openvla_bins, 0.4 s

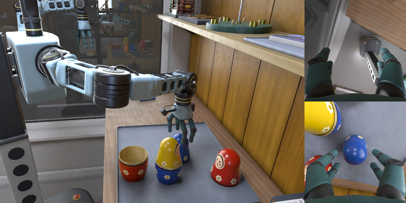R 109 127 880, -2 91 41, -44 -38 81, 78, tips 18 -47 131, 19 47 131, -19 47 131, -19 -47 131. L -396 -340 1331, -2 91 41, 58 35 -74, 112, tips 19 66 131, 19 -66 131, -19 -66 131, -19 66 131. Base. Camera 588, 2 -91 -41

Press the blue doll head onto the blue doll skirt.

128 152 139 128 128 128 177 128 128 128 128 128 128 128 128 128 128 128 128 128 128 128 128 128 128 255 128 128 128 128 128 128 128 128 128 128 128 128 128 128 128
